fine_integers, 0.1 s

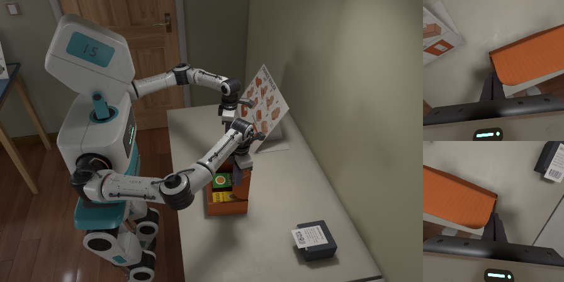R 538 -126 214, -2 0 -100, 28 -96 0, 2. L 524 130 214, -3 0 -100, -19 -98 1, 2. Base. Camera 424 -929 1156, 2 74 -67, 100 -4 -2
53815,-12564,21354,31086,4441,-371,183,52435,13026,21402,31234,-3031,-424,183,0,0,0

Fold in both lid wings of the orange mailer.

53649,-11650,21359,31367,1988,-444,0,52415,12121,21405,31352,-485,-423,19,11,9,3
